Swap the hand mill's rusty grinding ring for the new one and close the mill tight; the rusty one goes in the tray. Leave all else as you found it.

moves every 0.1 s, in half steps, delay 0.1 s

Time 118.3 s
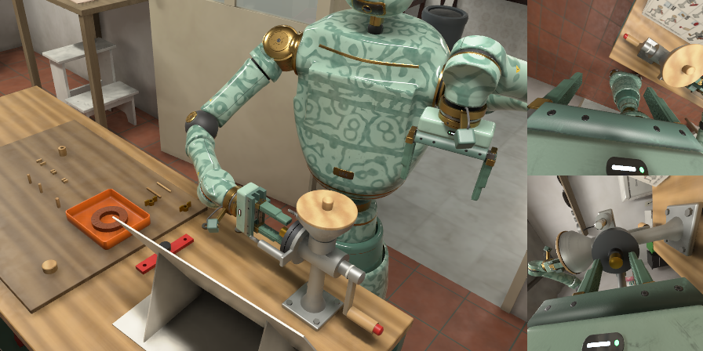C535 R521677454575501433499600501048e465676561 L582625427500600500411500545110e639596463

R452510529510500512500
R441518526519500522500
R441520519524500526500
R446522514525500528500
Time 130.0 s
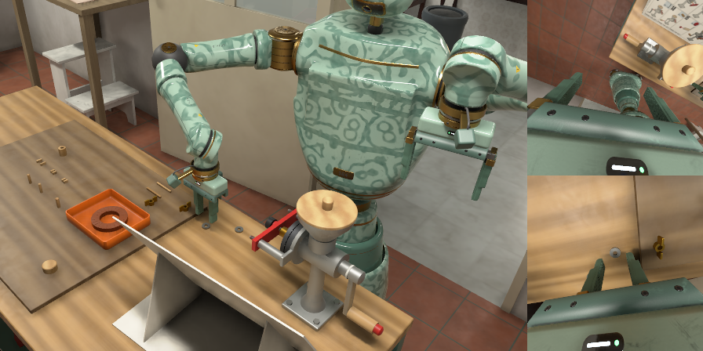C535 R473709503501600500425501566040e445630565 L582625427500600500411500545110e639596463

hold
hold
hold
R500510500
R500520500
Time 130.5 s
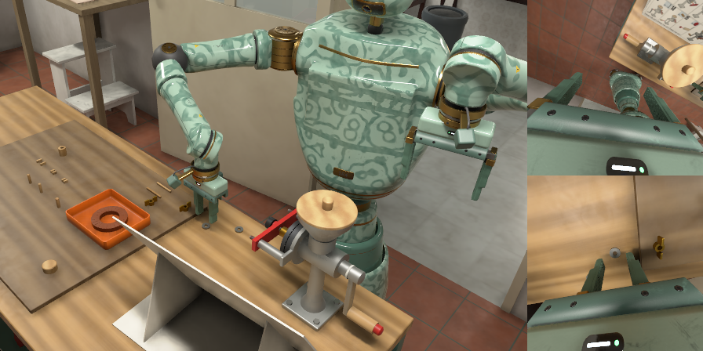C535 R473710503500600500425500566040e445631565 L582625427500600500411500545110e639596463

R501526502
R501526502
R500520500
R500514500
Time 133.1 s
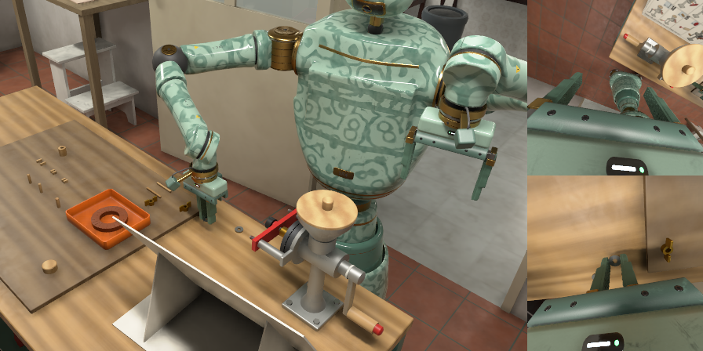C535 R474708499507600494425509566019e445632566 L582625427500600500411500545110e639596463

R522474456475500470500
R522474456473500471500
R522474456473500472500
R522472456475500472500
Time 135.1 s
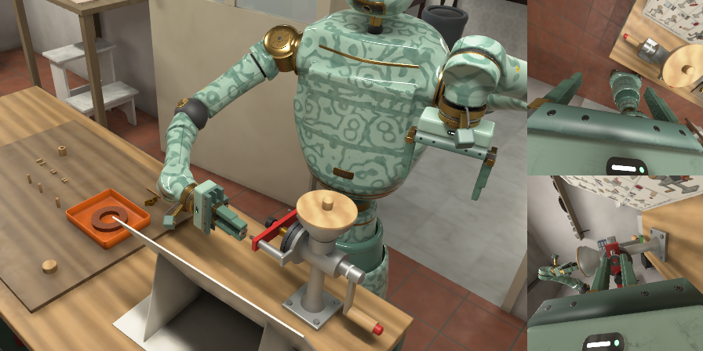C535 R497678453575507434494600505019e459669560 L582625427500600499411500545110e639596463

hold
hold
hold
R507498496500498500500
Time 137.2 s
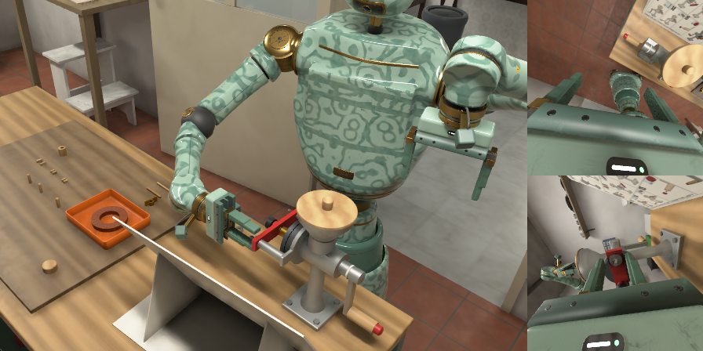C535 R504677447575501434499600500036e463671556 L582625427500600500411500545110e639596463

R478518546516500520500e456460540
R488522545522500525500
R497524540524498526500
R499526538522498527500
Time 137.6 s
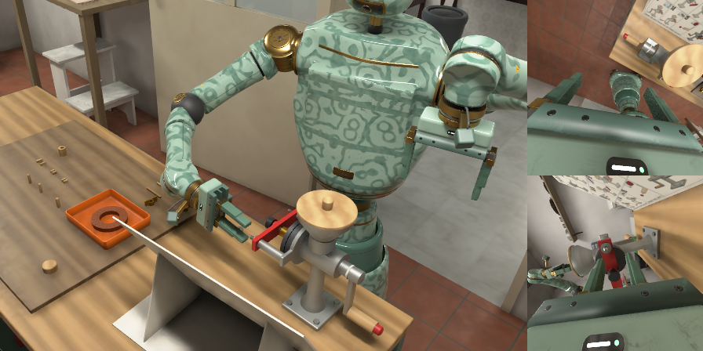C535 R499681457573518434486598512036e454664564 L582625427500600500411500545110e639596463

R499526538522500527500
R499524538524500526500
R497524538524500526500
R497524540524498526500
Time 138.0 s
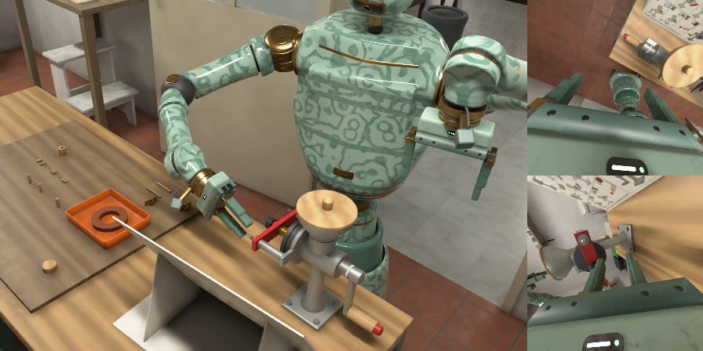C535 R499686465567543440468590529036e448652568 L582625427500600500411500545110e639596463

R497524540524498526500
R497524538522500527500
R495522541522500527500
R495522541524500526500
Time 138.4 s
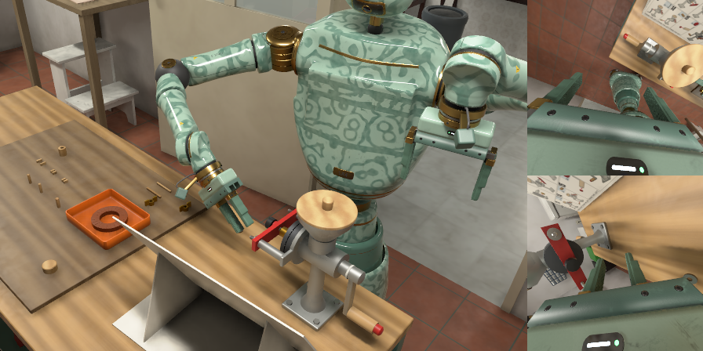C535 R498692473558563449453577542036e445642569 L582625427500600500411500545110e639596463

R497522538524500526500
R497522538524500526500
R495522541524500526500
R496520543524498526500
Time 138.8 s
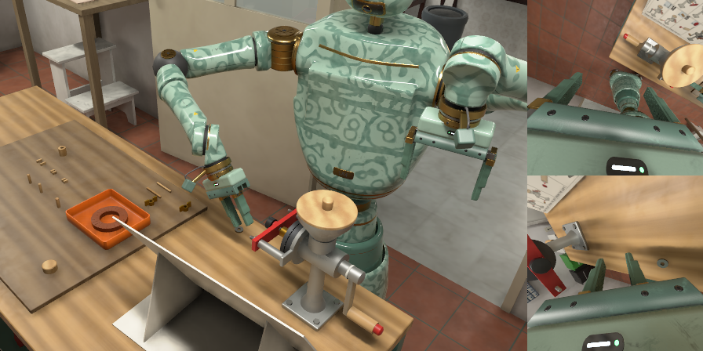C535 R497697483541583463438555556036e445635566 L582625427500600500411500545110e639596463

R495520541522498527500
R493520542522500527500
R495518541524500526500
R495518539524500526500
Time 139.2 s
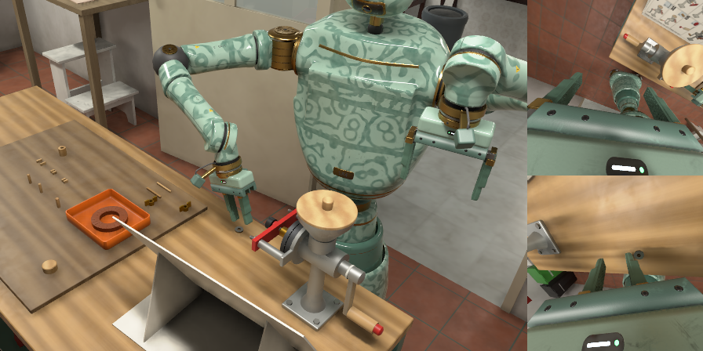C535 R496702492523595479429531563036e446630562 L582625427500600500411500545110e639596463

R494522537522500525500e516478462
R495524526519500522500
R496524516516500518500
R498516507510500512500
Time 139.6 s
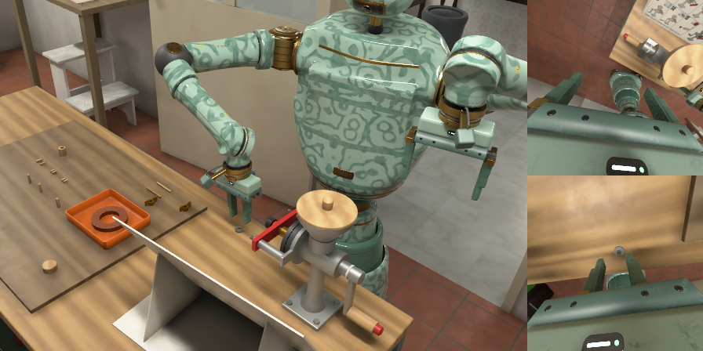C535 R494707499507600494426509566036e449626554 L582625427500600499411501545110e639596463

hold
hold
R501498502
hold
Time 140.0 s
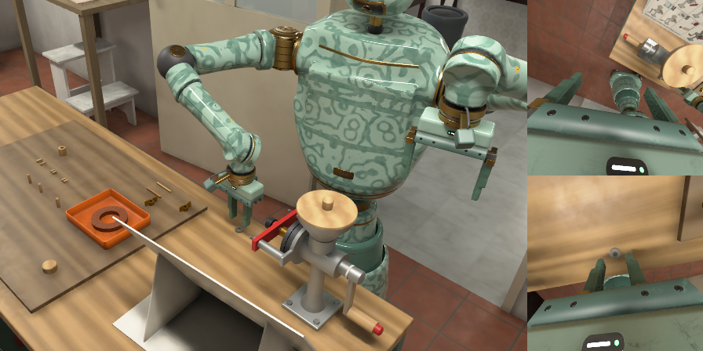C535 R494709500500600500425500567036e451626551 L582625427500600499411500545110e639596463

hold
hold
hold
R500510500
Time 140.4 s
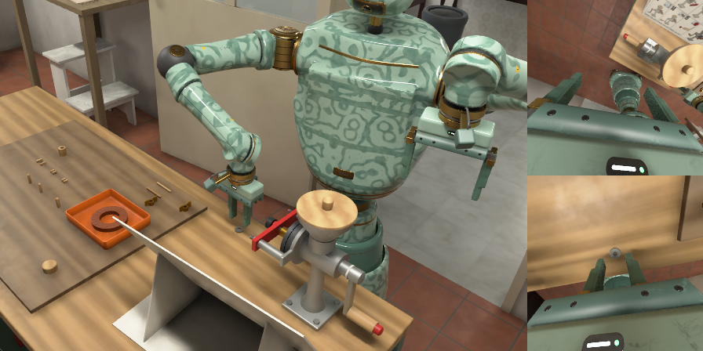C535 R494709500500600500425500567036e451626551 L582625427500600500411500545110e639596463

R500522500
R500528500
R500526500
R501520502
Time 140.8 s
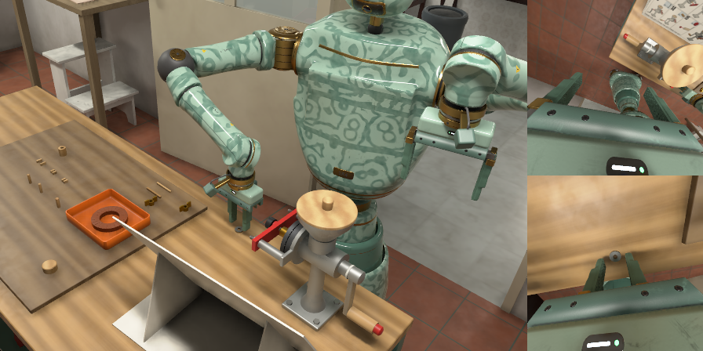C535 R494713500500600500425500567036e451629550 L582625427500600500411500545110e639596463

R501514502500500500500
hold
hold
hold
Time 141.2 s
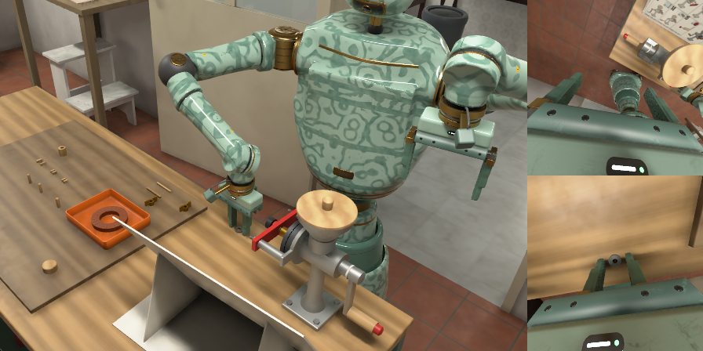C535 R494717500500600500425500567036e452631549 L582625427500600500411500545110e639596463

hold
hold
R500500500
hold
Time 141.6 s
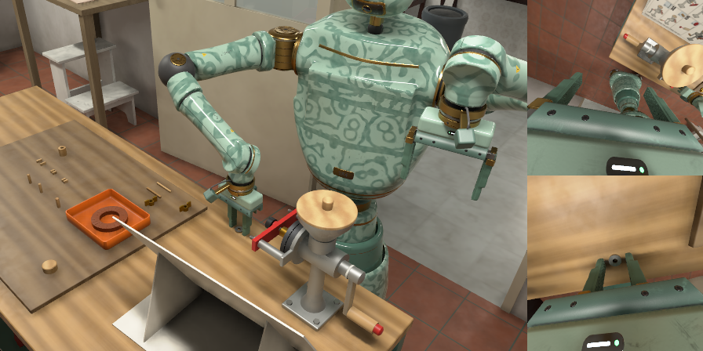C535 R494717500500600500425500567036e452631549 L582625427500600500411500545110e639596463

R502500501500500500464
hold
R500498500
hold
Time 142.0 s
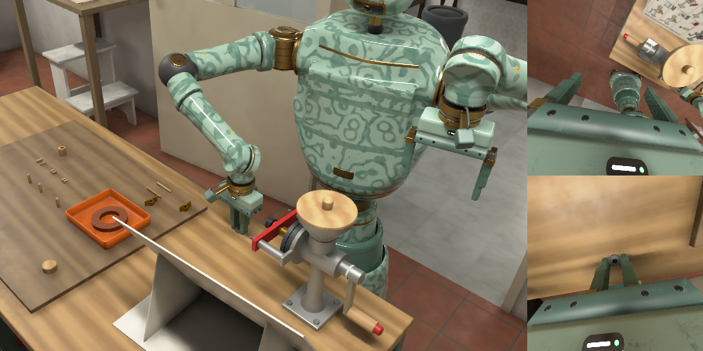C535 R494717500500600500425500567021e452631549 L582625427500600500411500545110e639596463

R500496500
R502480499
R504462499497500497500
R510454493490500486500
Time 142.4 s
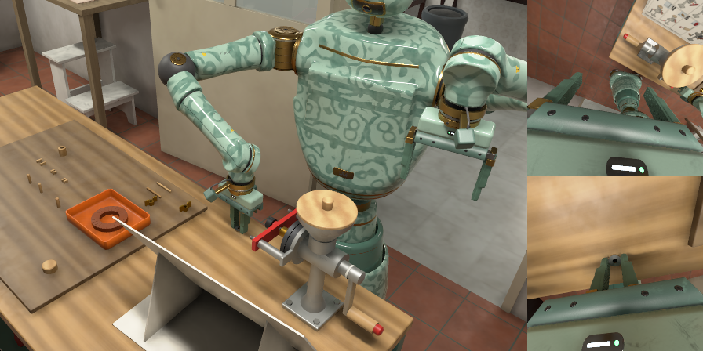C535 R494715500500600500425500567021e452630549 L582625427500600500411500545110e639596463

R518456484481500478500
R521464479476500474500
R522470481475500472500
R521474479475500470500
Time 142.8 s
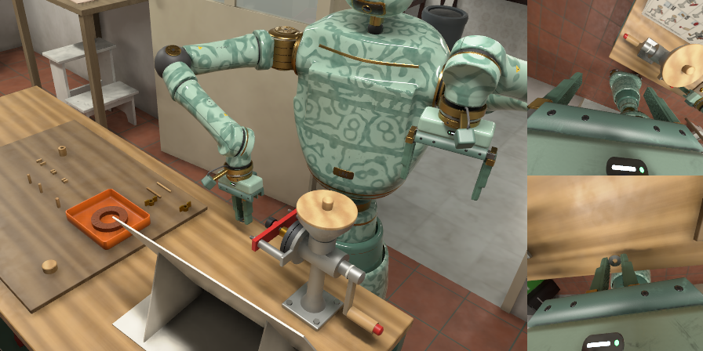C535 R497706497514598488427519565021e448629557 L582625427500600500411500545110e639596463

R523474479475500470500
R523472479475500472500
R522472481475500472500
R522472481475500470500e494518535
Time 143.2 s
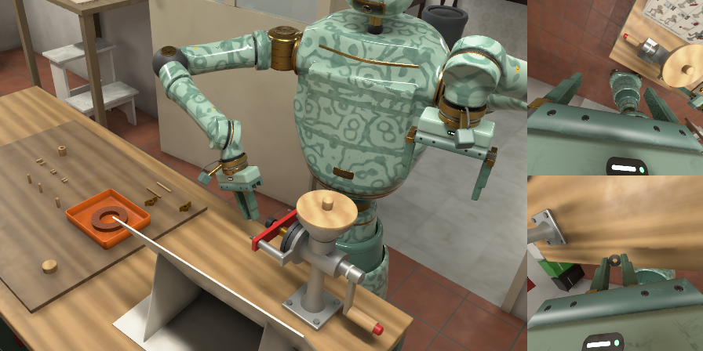C535 R502701493532590471433543560021e445634567 L582625427500600500411500545110e639596463

R521472479475500470500e494518531
R521472479473500472500e498522528
R522470481473500472500
R522468483475500470500
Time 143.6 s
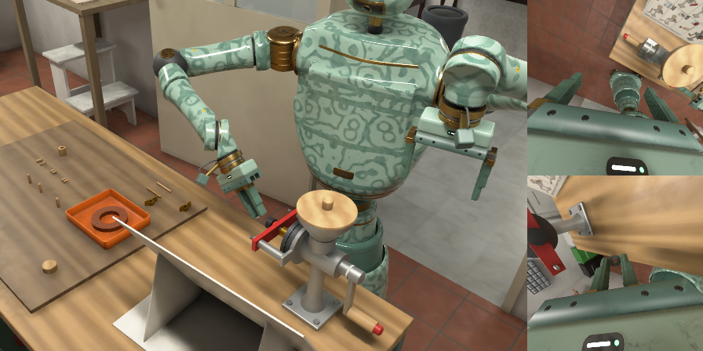C535 R507694487552572454447570548021e444638574 L582625427500600500411500545110e639596463

R520470484475500470500
R518470482475500472500
R520468482475500472500
R520468482475500472500
